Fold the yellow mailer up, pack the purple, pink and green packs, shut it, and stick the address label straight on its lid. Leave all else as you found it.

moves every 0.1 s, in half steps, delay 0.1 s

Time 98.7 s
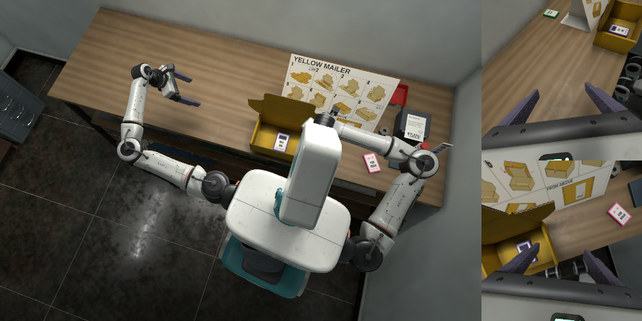C571 R569778359513598514567501425113e626714315 L437778425555581520534500406118e398730337

R588498473495526502500
R554500483497516501500
R519500494
hold
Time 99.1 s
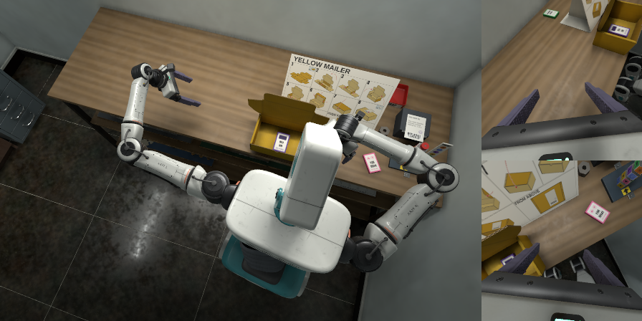C571 R581777356514599510557501418113e634715308 L437778425555581520534500406118e398730337

hold
B500500499
B502500491
B506500477
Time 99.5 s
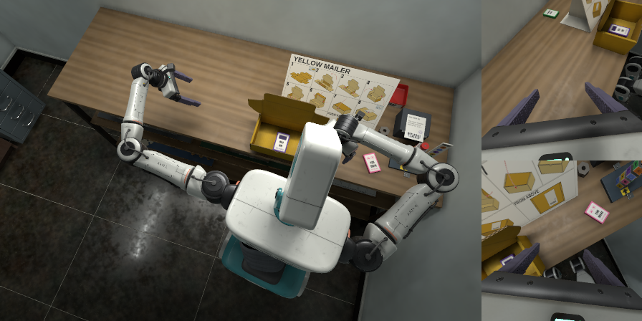C571 R582777355514598510556500417113e635715307 L439778426555581519533500406118e399730338

L504500502 B510500460
B513499447
R503500499 L504500502 B515499437
B516499432
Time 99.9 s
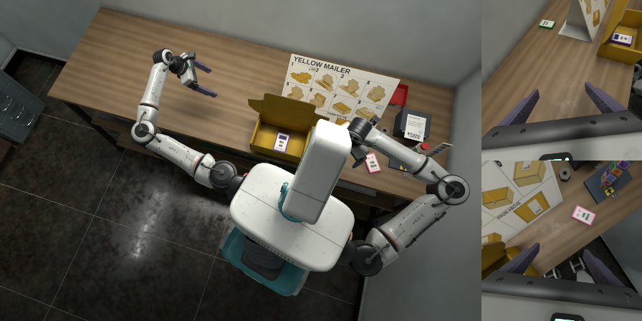C571 R597777349516598508543500410113e642714294 L466778441558581511518500402118e413730360

L502500501 B516499431
B515499436
B513499444
B510500456
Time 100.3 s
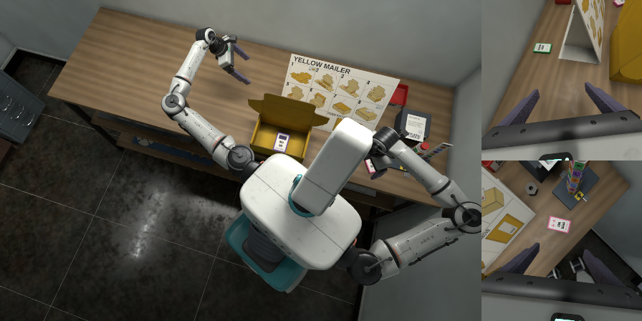C571 R614777339516599505525500403113e647715275 L504778454558581499499500400118e437730385

B507500471
R497500501 L496500500 B503500487
L494500499
R497500501
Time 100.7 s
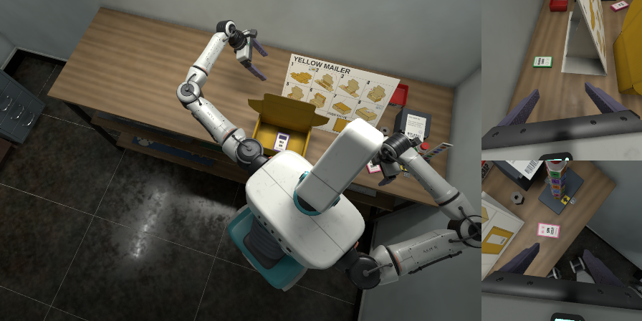C571 R618777335517599504520500402113e648715270 L514778456558581496493500400118e444730391

hold
hold
hold
hold
R511506514 L536508518
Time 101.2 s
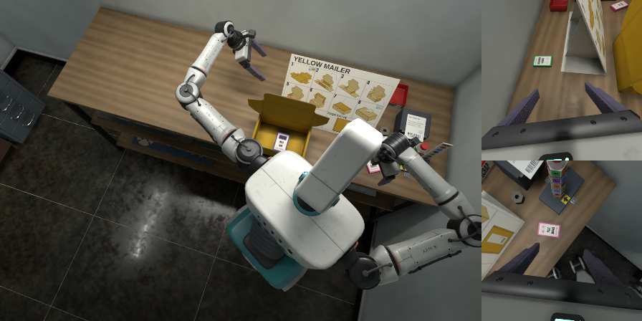C571 R618777335517599504520500402113e648715270 L514778456558581496493500400118e443730390

R518512530 L571516537
R524516537 L587520545
R522514536 L583518545
R521516533 L580514541
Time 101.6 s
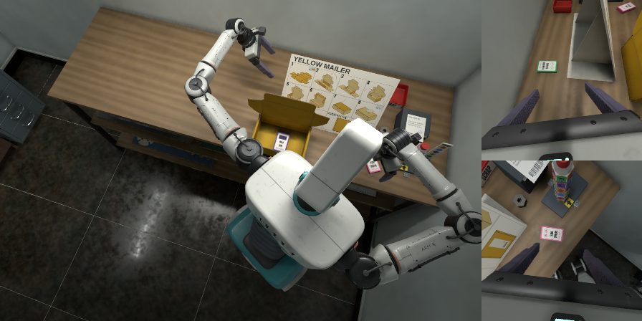C571 R622780341517599503520500402113e647716274 L528782464558581496493500400118e457731401

R522520532 L577516538
R520524531500498500500 L575522534
R517526529 L572526530
R513532523 L570530522
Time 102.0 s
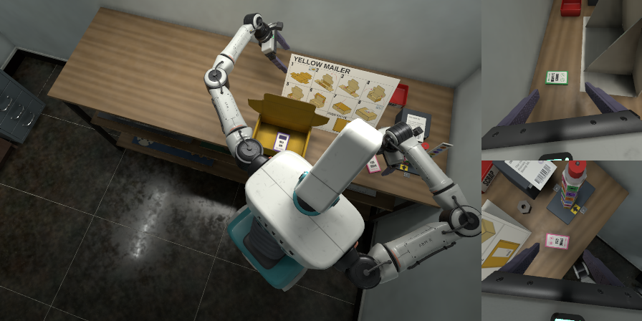C571 R626784348516599503520500402113e646719278 L545786471558581496493500400118e474733408

R511538517 L564534511
R506540510 L555536502
R503540504 L544532498
R500524500 L524520497
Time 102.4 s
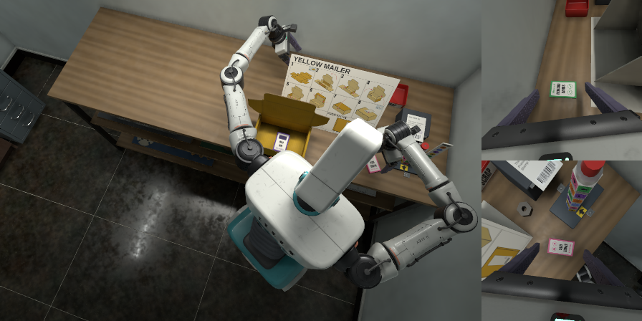C571 R628793351517599503520500402113e645724280 L558793473558581496493500400118e484736410

R498508499
L498500499
R500500500
R500504500500500500497 L500506500500502500497
